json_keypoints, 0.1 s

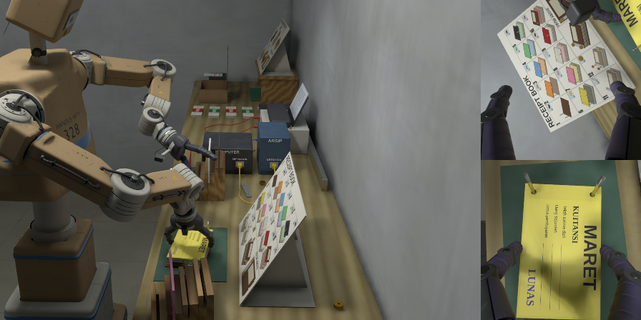R 398 4 37, 5 47 -88, 99 -11 -1, 99, tips 0 -58 146, 0 58 147. L 442 75 234, 74 -46 -49, -26 48 -84, 126, tips 0 74 146, 0 -74 147. Base. Camera 510 -1379 859, 2 93 -37, 100 -1 2
{"right": {"points": [392.0, -52.7, 142.8, 338.4, 10.7, 37.5, 456.9, -2.9, 36.6], "thumb": [0.0, -58.0, 146.1], "index": [0.0, 57.9, 146.8]}, "left": {"points": [352.6, 130.1, 292.6, 423.1, 110.4, 172.6, 460.4, 40.1, 295.1], "thumb": [0.0, 74.3, 145.8], "index": [0.0, -74.1, 146.9]}, "base": [0.0, 0.0, 0.000]}

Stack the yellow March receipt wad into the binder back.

{"right": {"points": [392.0, -53.1, 146.7, 337.9, 10.3, 41.4, 457.5, -3.3, 40.6], "thumb": [0.0, -60.2, 146.1], "index": [0.0, 60.0, 146.8]}, "left": {"points": [352.7, 130.1, 292.6, 423.2, 110.3, 172.9, 460.4, 40.2, 294.8], "thumb": [0.0, 74.1, 145.9]}, "base": [0.1, -0.1, 0.000]}
